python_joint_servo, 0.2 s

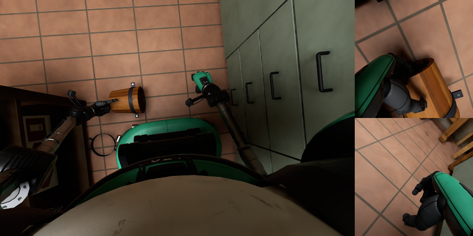R joints -3 7 -9 95 1 -26 0, 389 -166 254, -1 0 -100, 98 18 -1, 29, tips 15 16 124, 15 77 126, 6 44 74, -10 41 66, -21 39 60. L joints 28 25 -30 33 102 -27 41, 372 289 133, 30 -80 -52, -3 -55 84, 41, tips 15 -8 125, 15 -85 125, 6 -43 74, -10 -40 66, -21 -39 59. Torso joints 19. Base. Head -8 62. Camera 249 -9 962, -2 -7 -100, -12 -99 7
right.servo_j([-0.050, 0.114, -0.154, 1.662, 0.021, -0.454, -0.002])
right.gripper.move(0.029)
right.move_thumb(0.015, 0.016, 0.124)
right.move_index(0.015, 0.077, 0.126)
right.move_middle(0.006, 0.044, 0.074)
right.move_ring(-0.010, 0.041, 0.066)
right.move_little(-0.021, 0.039, 0.060)
left.servo_j([0.492, 0.437, -0.522, 0.577, 1.788, -0.472, 0.709])
left.gripper.move(0.041)
left.move_thumb(0.015, -0.008, 0.125)
left.move_index(0.015, -0.085, 0.125)
left.move_middle(0.006, -0.043, 0.074)
left.move_ring(-0.010, -0.040, 0.066)
left.move_little(-0.021, -0.039, 0.059)
torso.move(0.019)
base.move(0.000, 0.000, 0.000)
head.move(-0.141, 1.081)

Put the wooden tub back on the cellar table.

right.move_thumb(0.015, 0.017, 0.125)
left.gripper.move(0.038)
left.move_thumb(0.015, -0.011, 0.125)
left.move_index(0.015, -0.079, 0.126)
left.move_middle(0.006, -0.044, 0.074)
left.move_ring(-0.010, -0.040, 0.065)
left.move_little(-0.021, -0.039, 0.060)
